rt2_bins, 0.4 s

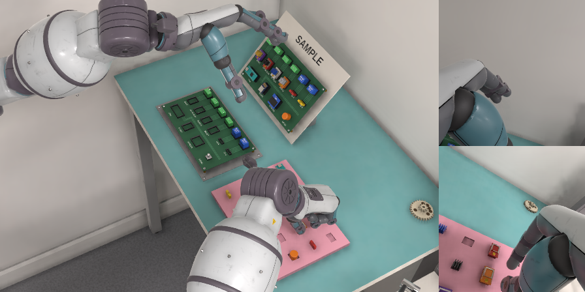R 705 -487 884, 1 0 -100, 84 -54 1, 3, tips 21 41 153, 24 75 155, 9 54 93. L 709 -326 1267, 21 -72 -66, -97 -10 -21, 119, tips 21 14 152, 30 -130 154, 6 -130 154. Base. Camera 35 -747 1988, 51 38 -77, 60 -80 0

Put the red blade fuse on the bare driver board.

0 120 110 119 128 128 126 247 128 128 128 128 128 128 128 128 128 128 128 128 128 128 128 0 128 128 128 128 128 128 128 128 128 128 128 128
